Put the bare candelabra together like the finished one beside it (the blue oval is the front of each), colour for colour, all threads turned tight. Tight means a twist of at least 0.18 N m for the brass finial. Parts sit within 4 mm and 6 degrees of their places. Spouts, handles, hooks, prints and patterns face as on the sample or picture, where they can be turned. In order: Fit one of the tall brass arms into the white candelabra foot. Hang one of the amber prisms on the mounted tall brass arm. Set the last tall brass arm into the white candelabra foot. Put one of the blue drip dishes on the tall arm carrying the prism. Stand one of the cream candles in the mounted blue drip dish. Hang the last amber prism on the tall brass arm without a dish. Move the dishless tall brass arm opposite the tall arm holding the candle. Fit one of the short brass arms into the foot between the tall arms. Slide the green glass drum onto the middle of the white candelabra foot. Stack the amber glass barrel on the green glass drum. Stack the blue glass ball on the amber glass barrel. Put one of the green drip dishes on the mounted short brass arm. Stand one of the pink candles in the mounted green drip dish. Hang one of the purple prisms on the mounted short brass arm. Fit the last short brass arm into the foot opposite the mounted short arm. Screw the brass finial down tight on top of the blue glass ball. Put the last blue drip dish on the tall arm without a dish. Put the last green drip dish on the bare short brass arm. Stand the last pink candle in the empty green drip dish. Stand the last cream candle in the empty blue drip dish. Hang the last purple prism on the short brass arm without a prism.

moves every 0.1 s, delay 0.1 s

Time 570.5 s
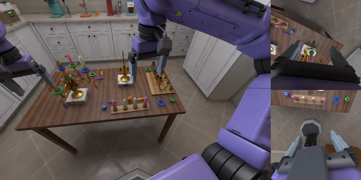C546 R510559324500600500592500539094e587530304 L403575321500600500408500461094e422513240 E477546

hold
L499499499500501500500
L495494496499504499500e491501497
L487486491499510499500e479504492
L475477485499516498500e466507486
L461470478499520498500e456512480
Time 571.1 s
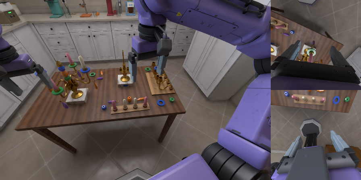C546 R510559324500600500592500539094e587530304 L402573320501600499406500465094e419513239 E477546

L448465472500521499500e450517477
L440466467501520500500e450521475
L438471466501516501500e456522475
L446479469501512502500e465519479
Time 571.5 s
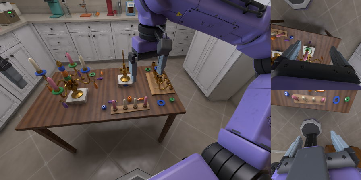C546 R510559325500600500592500539094e587530304 L387562312502600499401502488094e403518231 E477546

L462487478501507502500e477514486
L480494488
hold
hold
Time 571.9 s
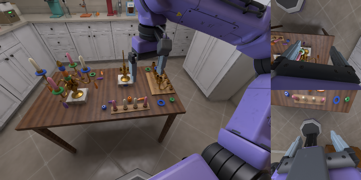C546 R510559325500600500592500539094e587530305 L372556303500600501400500499094e394523225 E477546

hold
hold
hold
L488504502500503500500
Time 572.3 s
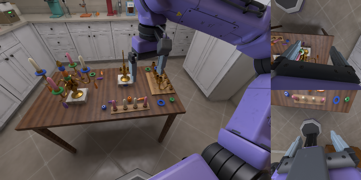C546 R510559325500600500592500539094e587530304 L372556303500600500400500499094e394523225 E477546

L475509504500506500500
L460520506500511500500
L451529507500516500500
L448533507500519500500
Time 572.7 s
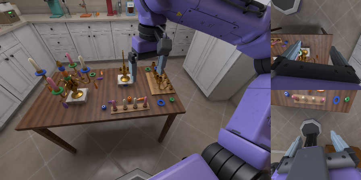C546 R510559325500600500592500539094e587530304 L363560304500600500400500508094e392526228 E477546

L449532507500518500500
L457524506500514501500
L466516505500509501500
L480508504
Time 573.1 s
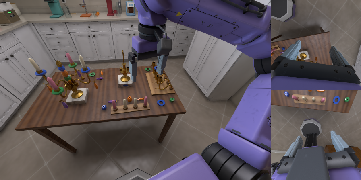C546 R510559324500600500592500539094e587530304 L347570306501600500404501527094e387535235 E477546

L490503502
hold
hold
hold
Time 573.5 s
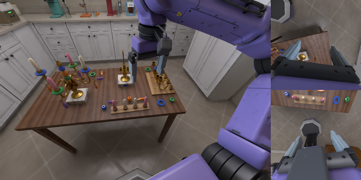C546 R510559325500600500592500539094e587530304 L343571307500600500404500529094e387538239 E477546

hold
R500498500 L500498500
R500493500e500493500 L500493500e498495499
R500486500e500486500 L501486500e498488499
R500478499e500479500 L500479500e499480499
R500472499e499474499 L500472500e501475502
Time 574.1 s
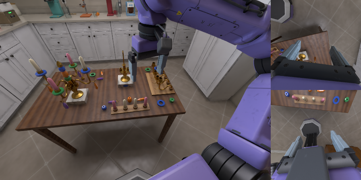C546 R510558325500600500592500539094e587529304 L343571307500600500404500529094e387538239 E477546

R500469500e499471498 L500468500e502473502
R501469500e499470498 L501468500e502472502
R501471500e500472499 L500471500e501473501
R500473500e500473500 L500473500e500473500
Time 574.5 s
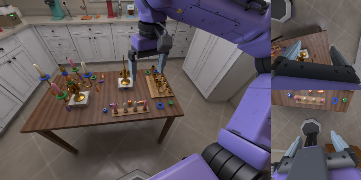C546 R510557324500600500592500539094e587529304 L343570307500600500404500529094e387538240 E477546

R500474500e500474501 L500474500e500473499
R500473500e500473500 L500473500e500473499
R500472500e500473500 L500473500e500473500
R500473500e500473500 L500473500e500473500
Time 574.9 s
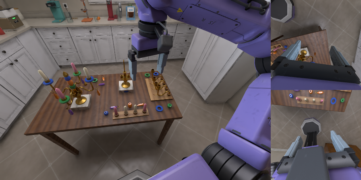C546 R510557324500600500592500539094e587529304 L343570307500600500404500529094e387538240 E477546

R500474500e500473500 L500474500e500473499
R500474500e500474500 L500474500e500473499
R500477500e501475501 L500477500e499474498
R500482500e502480502 L500482499e497477496
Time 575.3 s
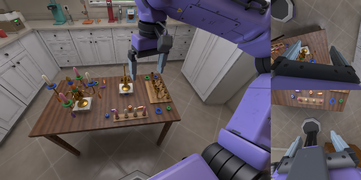C546 R510557325500600500592500539094e587529304 L343570307500600500404500529094e387538240 E477546

Le497485497
hold
hold
hold
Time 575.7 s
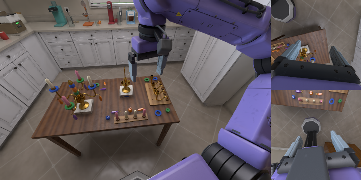C546 R510559325500600500592500539094e587530305 L343572307500600500404500529094e386538239 E477546

hold
B505500497
B514500491
L500500502 B524500483
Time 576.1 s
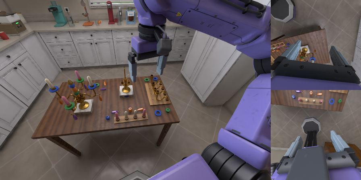C546 R510559325500600500592500539094e587530305 L343571307500600500404500529094e386538239 E477546

B534499476
R500502505 L500502506 B543499470
L500501505 B550498466
B556498462
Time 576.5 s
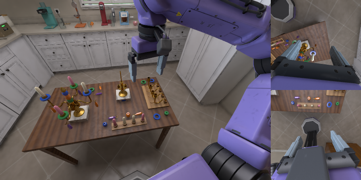C546 R510559325500600500592500539094e587530305 L343571307500600500404500529094e387538239 E477546

B562498458
L501500502 B566497456
B568497453
B569497454
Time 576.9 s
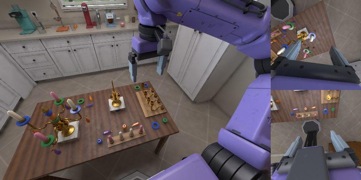C546 R510559324500600500592500539094e588530305 L343571308500600500404500529094e387538240 E477546

R502500501 B569497455
B566497455
B562497457
B558498461
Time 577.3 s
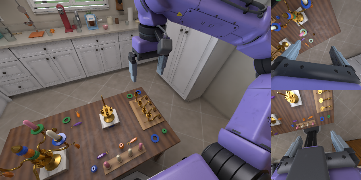C546 R510559324500600500592500539094e588530304 L343572308500600500404500529094e387538239 E477546

L501498498 B552498466
B544498471
B535499476
B526499484
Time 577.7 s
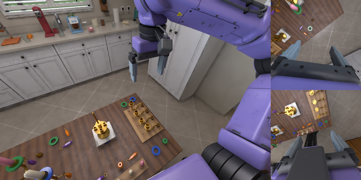C546 R510559324500600500592500539094e588530303 L343572307500600500404500529094e387538239 E477546

R500498496 L501498495 B517499490
B507499494
B501499490
B499499474
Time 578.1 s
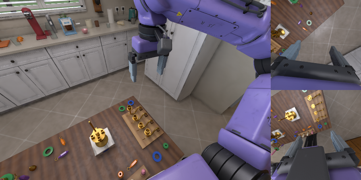C546 R510559324500600500592500539094e587529303 L343572307500600499404500529094e387538238 E477546

B499499455
R504501502 L503499504 B500499441
B500499434
B500499434
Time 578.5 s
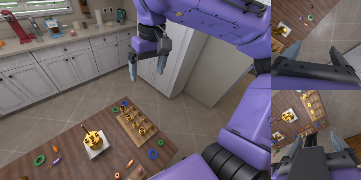C546 R510558325500600500592500539094e588529305 L343571307500600500404500529094e387538240 E477546

B500499439
B500499449
B500499463
B499499481
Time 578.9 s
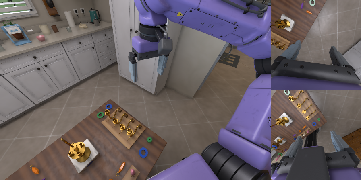C546 R510559324500600500592500539094e587530304 L343571308500600500404500529094e387538240 E477546

R498500501 L499501499
L498500497
hold
hold
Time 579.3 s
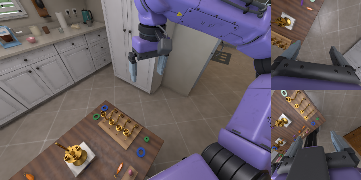C546 R510559324500600500592500539094e587530304 L343571307500600500404500529094e387538239 E477546

hold
B500500500
E509502
E533506
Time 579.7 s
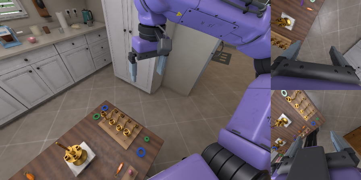C546 R510559325500600500592500539094e587529304 L343571307500600500404500529094e386538239 E477546

E566511
E599517
E622521
E632522
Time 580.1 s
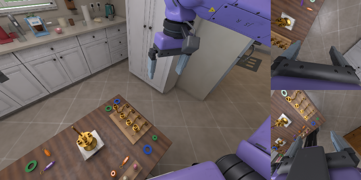C548 R531558321500600500598500518094e602529284 L364570340500600500413500550094e391537264 E490548

E626521
E605518
E571512
hold
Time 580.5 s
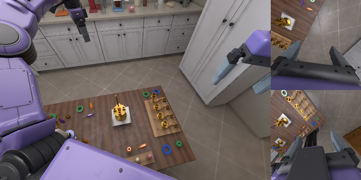C553 R572556293500600500594500465094e615527225 L439569396500600500451500587094e424535316 E521553

hold
hold
hold
hold
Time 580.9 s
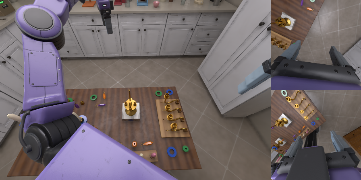C554 R580556284500600500588500453094e613527211 L461568403500600500463500593094e436535326 E528554

hold
R499500501
R497499506500499500500
R495500514500499499460
R491512525500498499460
R487528535500498499466
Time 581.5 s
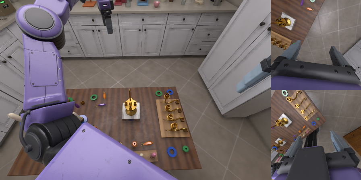C554 R579556286500600500589500454085e612526213 L461568403500600500463500593094e436535326 E529554

R483544543500497499500e500511542
R482554547500497499500e500516548
R481560549500497499500e498520550
R481563548501497499500e495522550
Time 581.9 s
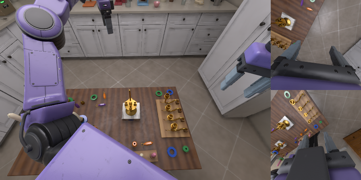C554 R574568299502600499590498456051e611528225 L461568403500600500463500593094e436535326 E529554

R481564548501497499500e492525550
R481564547501497499500e489527549
R482564547501497499500e486530549
R482565547501497499500e483532547
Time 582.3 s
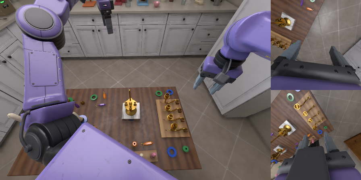C554 R568589315503600499591497459051e608536243 L461568403500600500463500593094e436535326 E529554

R482566546e480536546
R482566545501498499500e476537543
R483567544502497499500e473541542
R483567543502497498500e470543538
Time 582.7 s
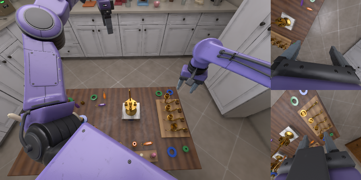C554 R562611330504600499592496462051e601547259 L461568403500600500463500593094e436535326 E529554

R485567540e468545534
R487563535501498499500e467542528
R492554525501498499500e474537520
R495542516
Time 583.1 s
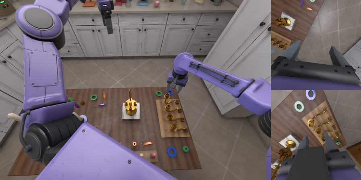C554 R556633344506600499593494464051e590562271 L461568403500600500463500593094e436535326 E529554

R498526508
hold
hold
hold
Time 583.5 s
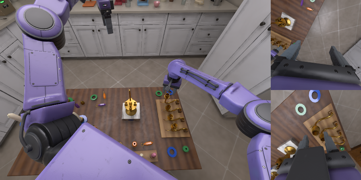C554 R555644348506600500594494465051e585569274 L461568403500600500463500593094e436535326 E529554

hold
R501510500
R502520501
R502527500
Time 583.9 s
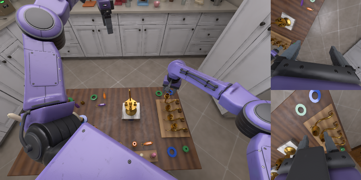C554 R555646348506600500594494465051e585569274 L461568403500600500463500593094e436535326 E529554

R502527501
R501524500
R501519500
R501512499
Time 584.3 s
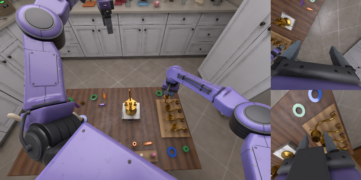C554 R555654349506600500594494465051e583574275 L461568403500600500463500593094e436535326 E529554

Re501507500
hold
hold
hold
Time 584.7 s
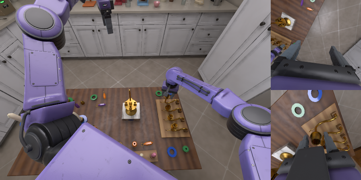C554 R556657349507600500594494466051e583576275 L461568403500600500463500593094e436535326 E529554

R500500500500500500460
R500500500500500500460
R500500500500500500460
hold
